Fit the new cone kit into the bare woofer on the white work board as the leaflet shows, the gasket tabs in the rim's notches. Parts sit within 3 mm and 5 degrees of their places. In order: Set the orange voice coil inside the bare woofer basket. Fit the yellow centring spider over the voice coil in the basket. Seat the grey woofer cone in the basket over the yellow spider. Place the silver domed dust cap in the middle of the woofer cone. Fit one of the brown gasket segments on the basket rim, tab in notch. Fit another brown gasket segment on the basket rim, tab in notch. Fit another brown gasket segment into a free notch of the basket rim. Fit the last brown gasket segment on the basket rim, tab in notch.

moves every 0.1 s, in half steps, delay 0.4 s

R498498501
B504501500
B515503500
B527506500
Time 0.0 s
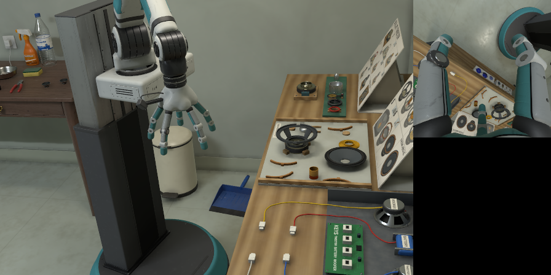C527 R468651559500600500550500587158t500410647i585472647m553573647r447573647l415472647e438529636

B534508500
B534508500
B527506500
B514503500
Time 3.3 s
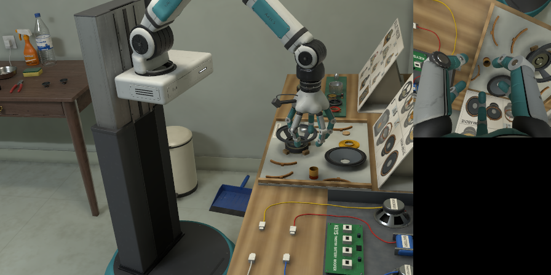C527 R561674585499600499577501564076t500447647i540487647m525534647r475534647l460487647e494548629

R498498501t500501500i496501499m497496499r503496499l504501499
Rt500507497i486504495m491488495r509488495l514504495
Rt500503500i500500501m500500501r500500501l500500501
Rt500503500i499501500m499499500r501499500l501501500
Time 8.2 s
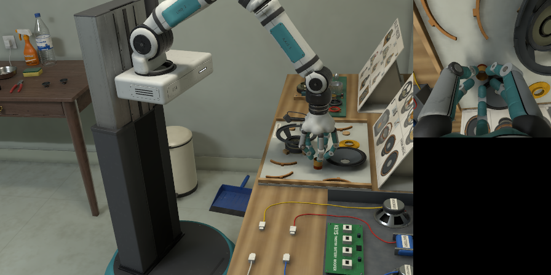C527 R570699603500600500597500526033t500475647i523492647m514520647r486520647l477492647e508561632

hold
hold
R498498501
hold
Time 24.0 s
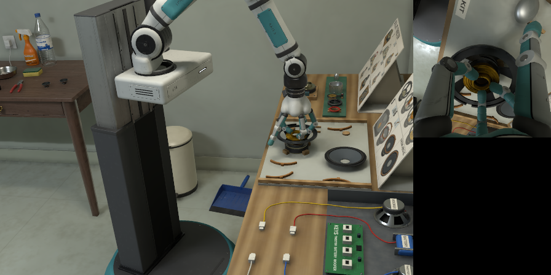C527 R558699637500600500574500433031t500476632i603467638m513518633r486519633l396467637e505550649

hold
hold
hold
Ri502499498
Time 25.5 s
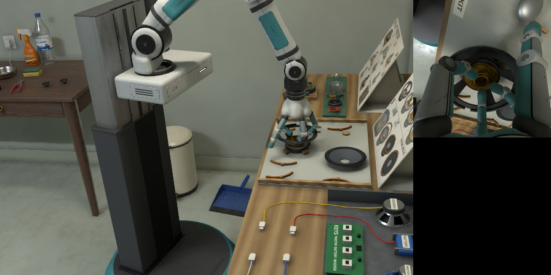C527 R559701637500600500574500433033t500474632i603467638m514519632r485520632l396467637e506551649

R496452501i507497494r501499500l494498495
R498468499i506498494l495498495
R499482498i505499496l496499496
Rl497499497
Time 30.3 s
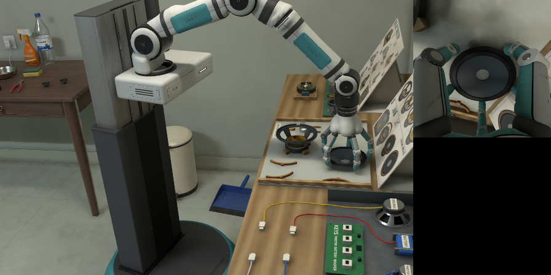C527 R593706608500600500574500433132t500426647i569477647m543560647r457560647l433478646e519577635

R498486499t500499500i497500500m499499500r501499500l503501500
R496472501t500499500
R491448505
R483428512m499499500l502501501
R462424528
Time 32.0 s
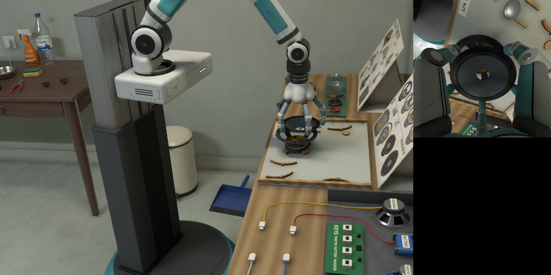C527 R560687635500600500574499433129t500428647i569477646m544560647r458558647l434478647e499543650

hold
hold
hold
hold
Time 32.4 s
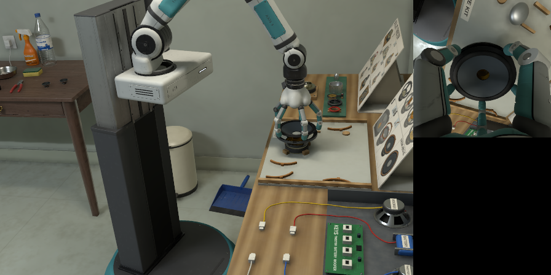C527 R558691637500600500574500433129t500428647i569477646m544560647r458558647l434478647e500545650

R496502499
R496506499
R496506499
R498504499
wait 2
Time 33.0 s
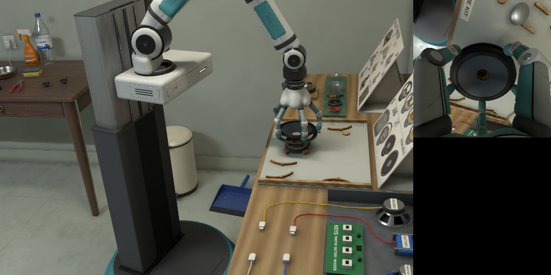C527 R558692637500600500574500433129t500428647i569477646m544560647r458558647l434478647e501545650

hold
Ri499501501l501501500
Rt500497500i501500501m501501500r499502500l498500500
Rt500495500i504499500m502503500r497504500l493498500
Rt500495500i504499500m502503500r497505500l492498500
hold
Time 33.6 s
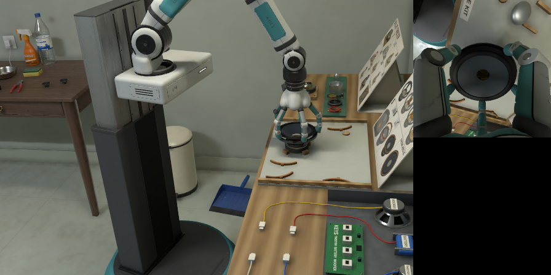C527 R558693637500600500574500433129t500428647i569477646m544560647r458558647l434478647e501546650

hold
Ri501500500r499500500
hold
R498490499
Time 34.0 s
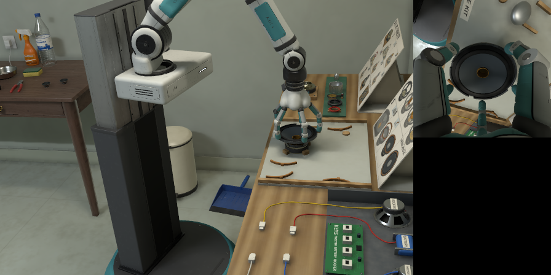C527 R558693637500600500574500433137t500424647i572476647m545562647r455562647l428477647e501546650

R498476499
R498470499
R498472499
R498482499
hold
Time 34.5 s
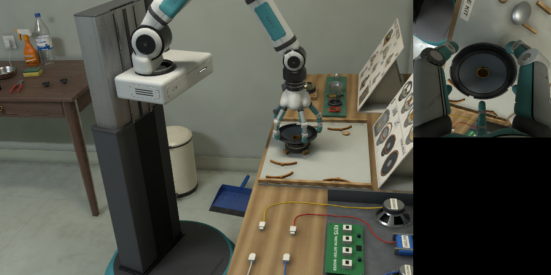C527 R558692637500600500574500433139t500422647i574476647m546563647r454563647l426476647e501546650

hold
hold
Rt500499500i503499499m501501500r500501500l498499499
Rt500496500i510497498m502503500r498503500l490497498
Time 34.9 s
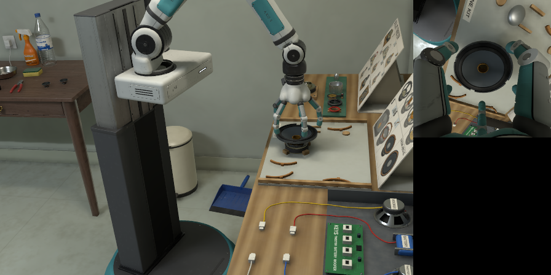C527 R558687637500600500574500433139t500422647i574476647m546563647r454563647l426476647e498543651

Rt500492500i524492492m505507500r495507500l474491491
Rt500492500i532490486m506508500r494508500l472491489
Rt500493500i525492487m505506500r495506500l474491485
Rt500496500m502503500r498503500
Rt500498500i506498495l492497493
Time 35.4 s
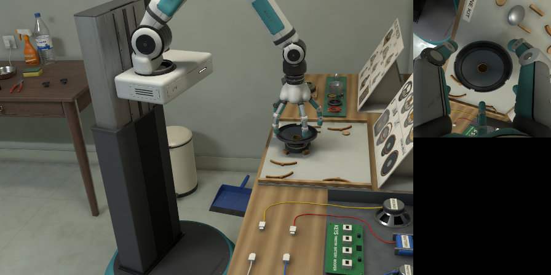C527 R558687637500600500574500433145t500419647i581474646m547565647r453565647l419474646e498543651

Ri504498496
hold
R499494502502498499500t500503500m498497500r502497500
R500486506502492499500t500507500m496494500r504494500l499500500
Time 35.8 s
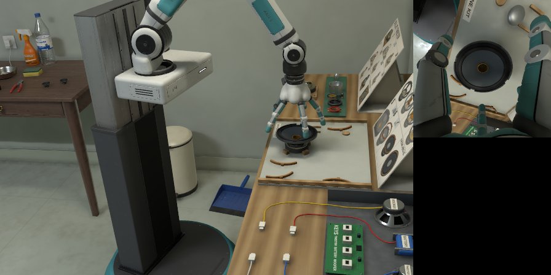C527 R558687637500600500574500433158t500411647i609465632m553573647r447573647l390464631e498543651

R502482514500480500500t500509500m495493500r506492500
R506484527500462500500t500510500m494492500r506492500
R513488538500448500500t500509500m494492500r506492500
R516490545500440500500t500507500m494492500r506492500
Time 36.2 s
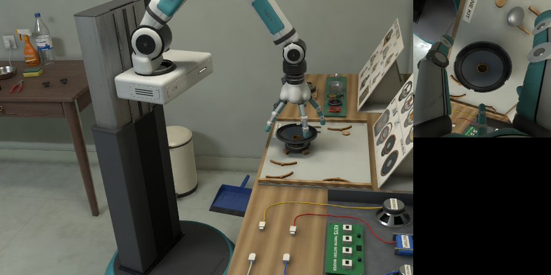C527 R558686637500600501575500434158t500412647i612463629m551571647r449571647l388463629e498543651

R516494547500436500500t500505500m494491500r506492500
R516498547500436500500t500505500m494491500r506492500
R516502547500438500500t500506500m494491500r506491500
R514506548502436499500t500507500m493491500r506491500
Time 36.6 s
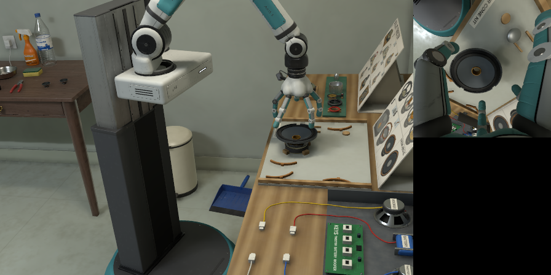C527 R561683644500600500592500460133t500425647i613463629m544560647r456560647l387463629e497542654

R514510548502436499500t500508500m493491500r506491500
R516516545501438498500t500508500m493491500r507491500
R516526545499440498500t500508500m493491500r507491500
R515536543500442500500t500508500m493491500r507491500
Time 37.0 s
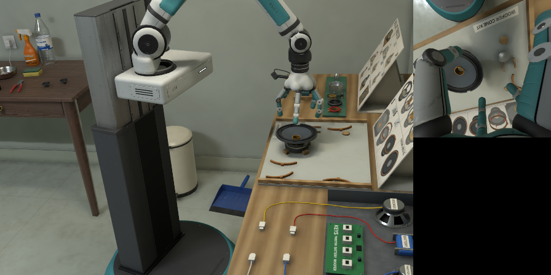C527 R565684654499600500600501508112t500432647i613463629m537550647r464550647l387463629e499543659

R511544536500452500500t500508499m493491499r507491499
R505550524502466499500t500509499m493491499r507491499
R502548512501480498500t500510500m497495500r503495500
R499538504t500511500m497496500r503496500
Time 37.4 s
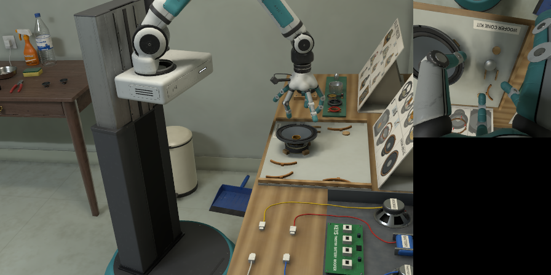C527 R569689665500600500585500553087t500442647i613463629m528539647r471539647l387463629e503546663

R500524500t500511500m499498500
R498516499t500502499i500500501m498498499r502498499
R498508499t500507497i498501502m495493497r505492497l502501502
R498502499500500500500t500502500i500500501m500500501r500499500l501500500
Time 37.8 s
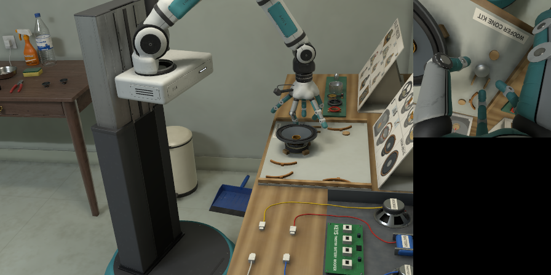C527 R571700669500600500571500571064t500454647i613463629m522530647r478530647l387463629e510554666

Rt500502501m501502501r499501501
Rt500501502l499499499
Rt500505499i498501502m497496499r503497499l501500501
Rt500501500i501500500m501500500r499501500l499500500
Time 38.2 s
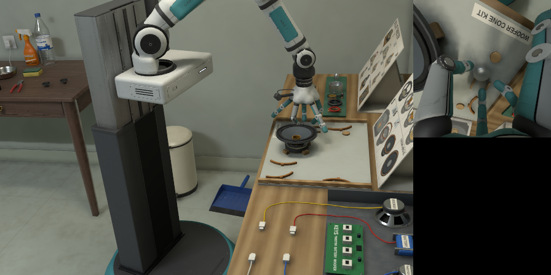C527 R571703669500600500571500571050t500463645i612463630m518525645r482525645l388464630e512556667

hold
hold
R498510501t500502500m498497500r502498500
R498522501t500504500
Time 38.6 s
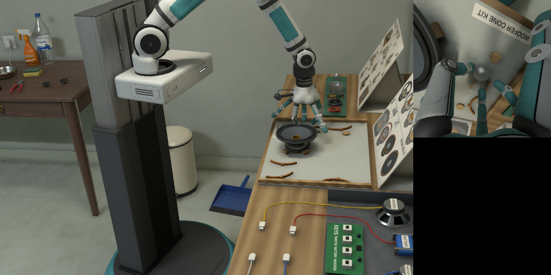C527 R571703669500600500571500571049t500466646i612463630m519526646r481526646l388463630e512556667

R498522499m497497500r503497500
R498514499t500504500m497497500r502497500
R498506499t500504500i501500499m497497500r502497500
R498500501t500504500m497496500r502497500
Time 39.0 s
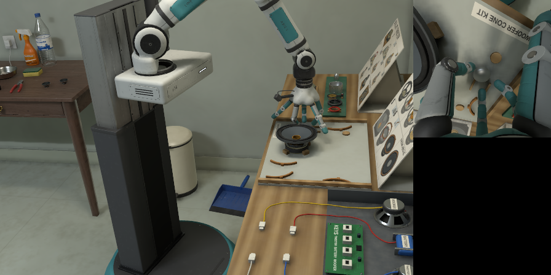C527 R571705670500600500571500571050t500466646i612464630m519526646r480527646l387463629e513557667

Rt500504500m497496500r502497500
Rt500504500m497496500r502497500
Rt500504500m497496500r502497500
Rt500501500m500499500r500500501
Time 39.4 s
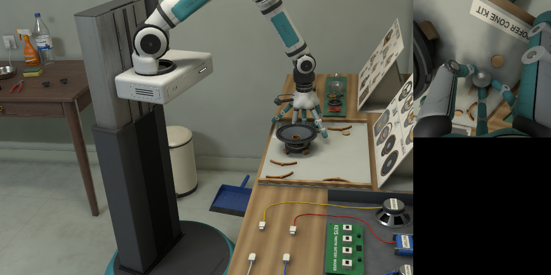C527 R571708669500600500571500571040t500472646i612464630m516522646r483523646l387463629e515560667

Rt500502499i500500499m499498499r501499499l503501502
R498496499i499500501l504501503
R498486499i499500501l505502504
R498470499
R496444493
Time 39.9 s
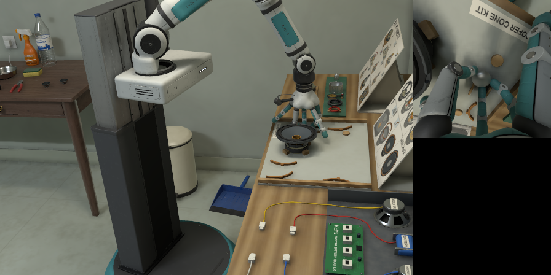C527 R571708670500600500571500571035t500474647i611464631m514520647r484521647l387463629e515560667

R490424480l502500502
R480420454
R469430426
R463452407
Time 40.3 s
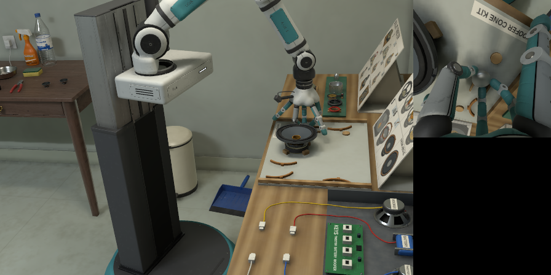C527 R571704669500600500571500571035t500474647i609464633m514520647r485521646l392465633e513558667

R462476401
R464500408
R469518424
R479528450
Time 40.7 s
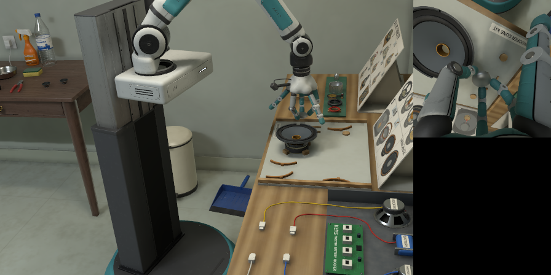C527 R566688657501600501571499571035t500474647i609464632m514520647r485521646l394465635e503546661

R488530472
R493524490
R497514497
R498506499
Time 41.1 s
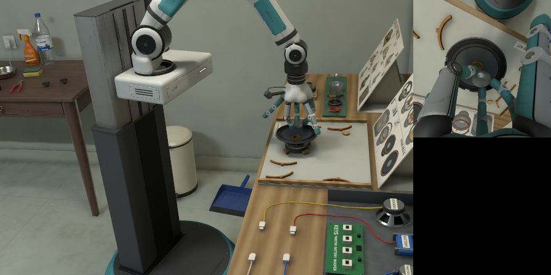C527 R559689639500600501571499571035t500474647i609464632m514520647r485521646l394465635e499544652

hold
hold
R498498501
hold
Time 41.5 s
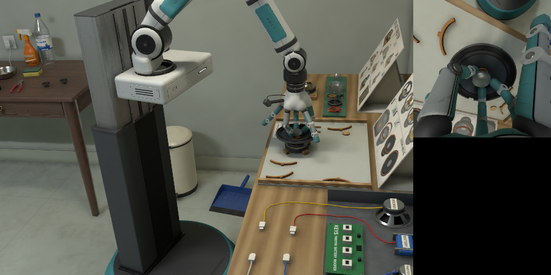C527 R558694637500600500571500571035t500474647i609464632m514520647r485521646l394465635e502547650

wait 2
R496502501
R497506503
R496506501
R498504501
hold
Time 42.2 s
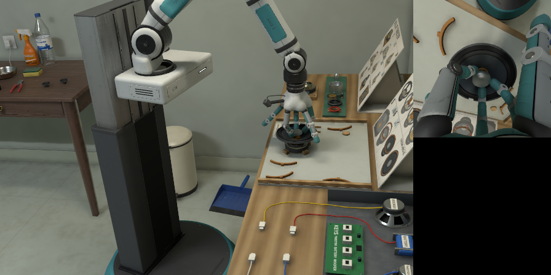C527 R558694637500600500571500571035t500474647i609464632m514520647r485521646l394465635e502547650

hold
R498498499
Ri499500501r500499500
hold
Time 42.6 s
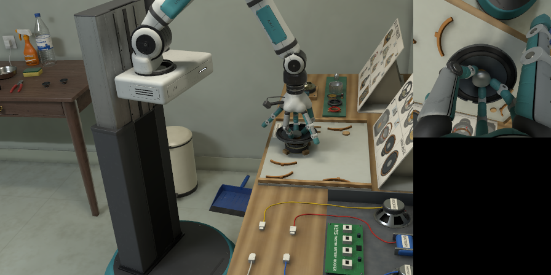C527 R558696637500600500571500571035t500474647i609464632m514520647r485521646l394465635e503548650

Rt500501500i499500500m500499500r500499500
Rt500499500i501500500m500501500r500500499
Rm501501500r500501500
Rt500499500
Rt500499500m501501500r499502500
Rt500498500i499500501m501502500
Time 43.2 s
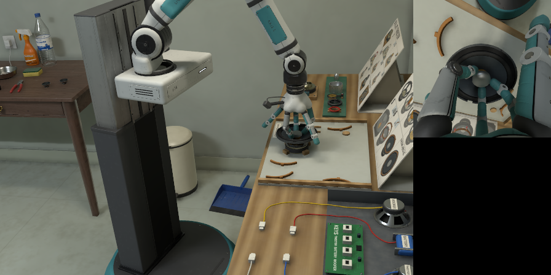C527 R558696637500600500571500571035t500474647i608465633m514520647r484521647l394465635e503548650

Ri501499499m502503500l497499498
R498496499i502499499
R498484499
R498472499i501500499l499500499
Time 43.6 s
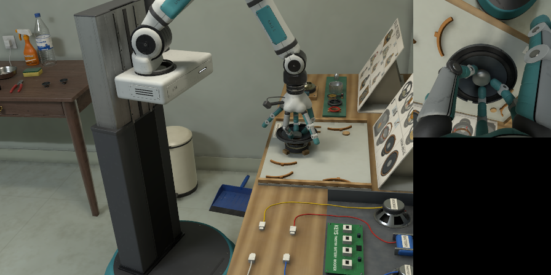C527 R558696637500600500571500571038t500473647i609465632m515521647r484522646l394465635e503548650

R498464499i501500499l498500498
R498466501i503499497l497499497
R498474501l497499497
R498482499
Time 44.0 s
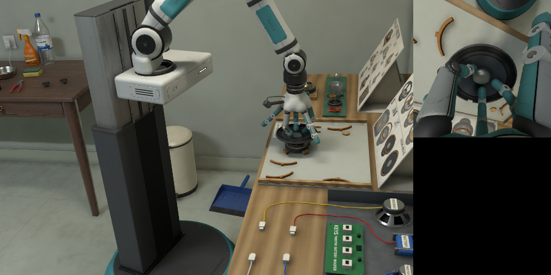C527 R558695637500600500571500571042t500471647i611464631m517524647r483523646l391464633e503547650

R498490499i504499496
Rl499500499
hold
hold
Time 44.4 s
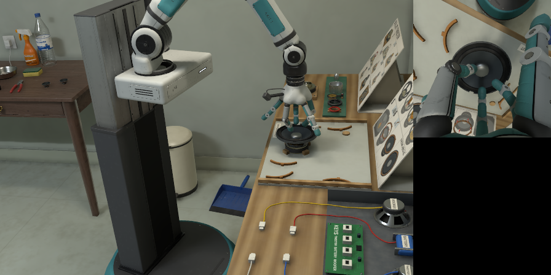C527 R558688637500600500571500571042t500471647i610464632m517524647r483523646l389464630e499543651

Rt500497501m502502501r498502502
Rt500483505m510514504r490514505
Rt500461505m522530504r477532505
Rt500451500m528538500r472538500
Rt500460495m526535495r474535495
Rt500477494
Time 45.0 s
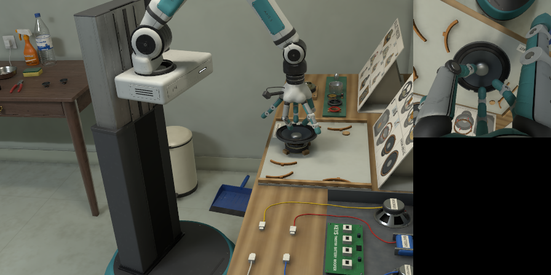C527 R558687637500600500571500571046t500469648i610464632m518525648r482525647l387464629e498543651

Rt500489496
hold
Rt500498500
hold
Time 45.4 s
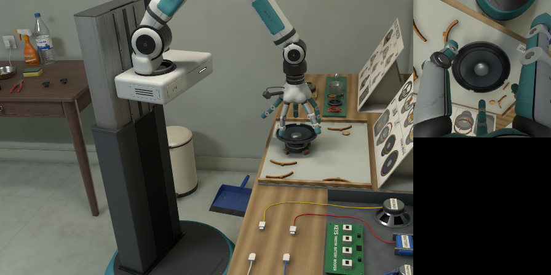C527 R558687637500600500571500571149t500416649i610464632m548566649r451566649l387464629e498543651

Rt500501500
R500492494500498500500
R506484486500496500500
R521480466502488499500
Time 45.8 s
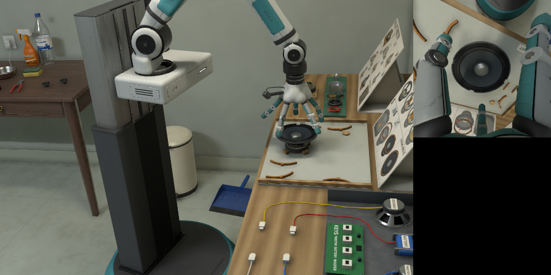C527 R558687637500600500571500571158t500409646i610464632m553572647r447572647l387464629e498543651

R540484440506476498500
R555492419508468498500
R560500409507466496500
R560510409505464496500
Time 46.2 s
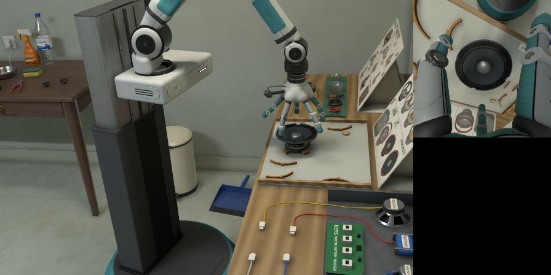C527 R560685635500600500569500573158t500410646i610464632m553572647r447572647l387464629e498543650

R559522411505464494500
R555538419505468494500
R544554432505474494500
R528556454503482495500
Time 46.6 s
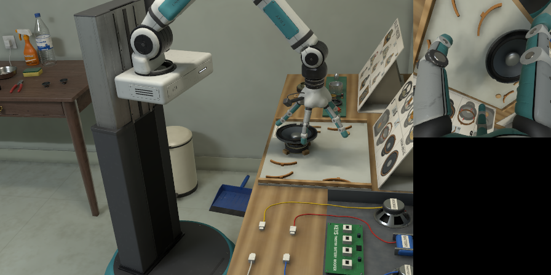C527 R572684617501600506550494587158t500410646i610464631m553572647r447572647l387464629e502549641

R514548477
R504536493499498498500
R499524498
R498512499
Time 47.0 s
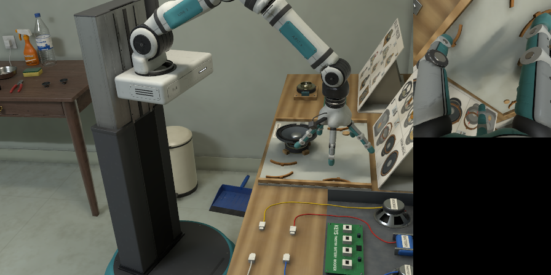C527 R583694601502599510529489595158t500410646i610464631m553572647r447572647l387464629e510564630

hold
hold
R498498501
hold
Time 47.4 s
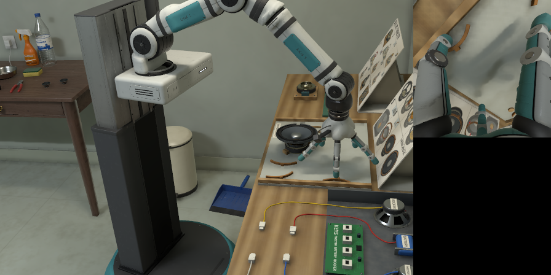C527 R585701599503599511526489596158t500410646i610464631m553572647r447572647l387464629e514572627

hold
R498508499
R496518501
R496520501500498500500
R499512502
R502504506
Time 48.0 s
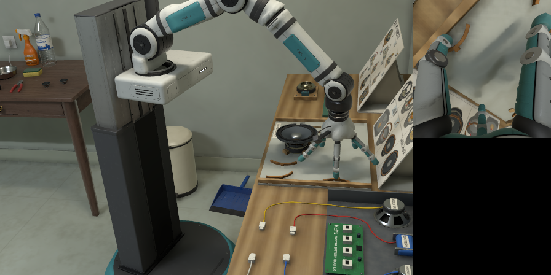C527 R585702599503599510527489596158t500410646i610464631m553572647r447572647l387464629e514572627

R504500513
R509498522
R512498528
R511498524
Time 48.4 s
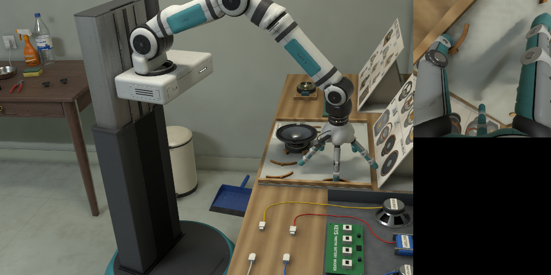C527 R585706600503599510526489596158t500410646i610464631m553572647r447572647l387464629e515575627

R508498520
R506498513
R502496506
R498494501
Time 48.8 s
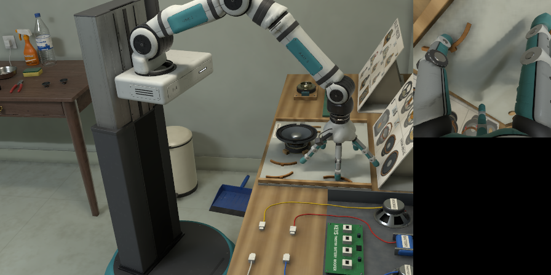C527 R587706604503599510526489596158t500410646i610464631m553572647r447572647l387464629e516575629

R497490497
hold
R497496497
hold
